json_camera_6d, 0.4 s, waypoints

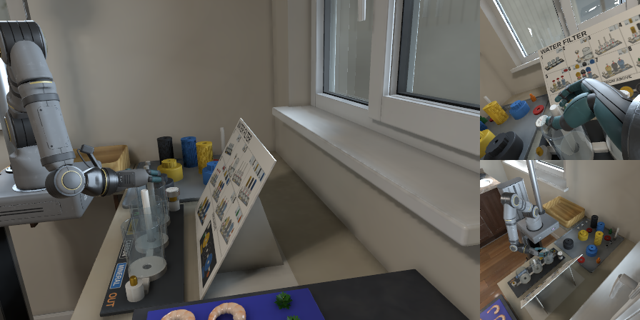R -235 44 922, 13 8 99, 99 -5 -13, 32, tips 12 17 105, 18 62 105, 4 62 105. Base. Camera 449, -5 -95 -29
{"arm": {"position": [-0.235, 0.044, 0.922], "rotation": [-0.036, -0.996, 0.084, 0.991, -0.047, -0.127], "gripper": 0.032, "thumb": [0.012, 0.017, 0.105], "index": [0.018, 0.062, 0.105], "middle": [0.004, 0.062, 0.105]}, "base": [0.000, 0.000, 0.000]}

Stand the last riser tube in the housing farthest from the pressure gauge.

{"arm": {"position": [-0.202, -0.021, 0.969], "rotation": [-0.076, -0.978, 0.194, 0.995, -0.087, -0.050], "gripper": 0.032, "thumb": [0.013, 0.017, 0.105], "index": [0.018, 0.062, 0.105], "middle": [0.004, 0.062, 0.105]}, "base": [0.000, 0.000, 0.000]}
